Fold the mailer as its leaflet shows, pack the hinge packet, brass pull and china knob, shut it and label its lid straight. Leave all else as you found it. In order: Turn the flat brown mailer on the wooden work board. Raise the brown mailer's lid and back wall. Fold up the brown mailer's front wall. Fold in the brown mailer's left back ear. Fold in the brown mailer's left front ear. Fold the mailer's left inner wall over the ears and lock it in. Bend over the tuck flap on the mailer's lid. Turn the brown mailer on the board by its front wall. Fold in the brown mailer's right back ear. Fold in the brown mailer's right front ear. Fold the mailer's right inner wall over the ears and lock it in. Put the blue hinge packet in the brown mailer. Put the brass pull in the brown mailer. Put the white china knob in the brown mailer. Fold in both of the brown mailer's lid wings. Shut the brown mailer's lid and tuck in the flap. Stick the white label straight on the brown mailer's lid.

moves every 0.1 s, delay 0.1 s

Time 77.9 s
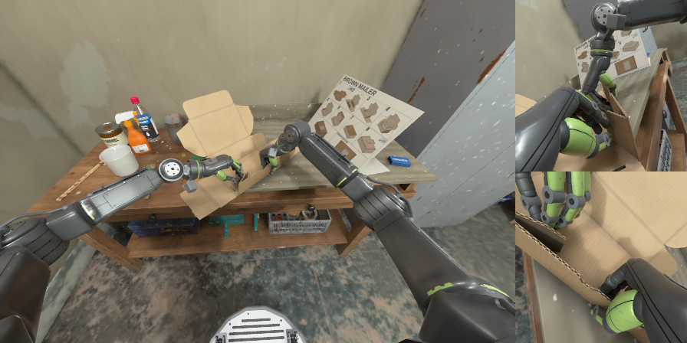C544 R514619372507600494425510566000t516537623i520550623m505549623r488547620l473550610e575584303 L483606354552583519437553443005t515463624i521442626m504443626r487443621l472441609e389573277 E498544

L489479494504491504500i500501500e484471491
L492480492503492503500i500502500e489488489
L485483488504492503500i500502499e486501479
L475488483506493502500
L468494479507495501500
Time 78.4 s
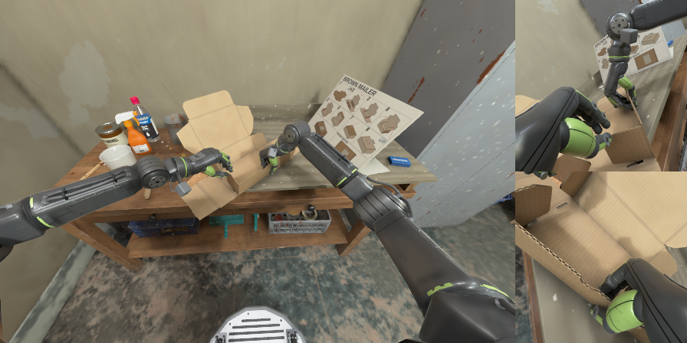C544 R514619372507600494425510565000t516537623i520550623m505549623r488547620l473550610e575584303 L474596349542584535443554438004t515462624i521443626m504443626r487443621l472441609e380567267 E498544

L466501477507498501500
L476503484505500501500
L491502495
hold
hold
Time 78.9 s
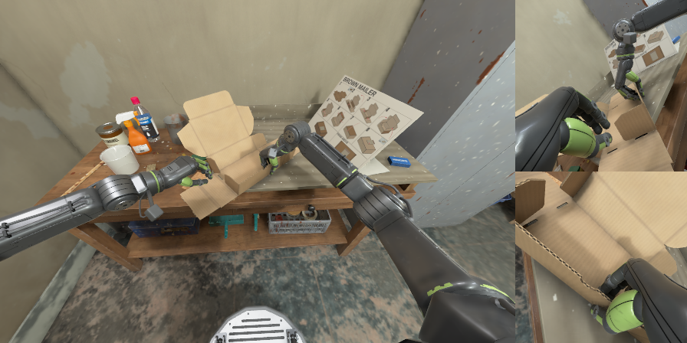C544 R514619372508600494425510566000t516537623i520550623m505549623r488547620l473550610e575584303 L462596340540581544445559442004t515462624i521443625m504443626r487443621l472441609e374565255 E498544

L501501502
hold
hold
Le501509498
Le502515497
Le503518496
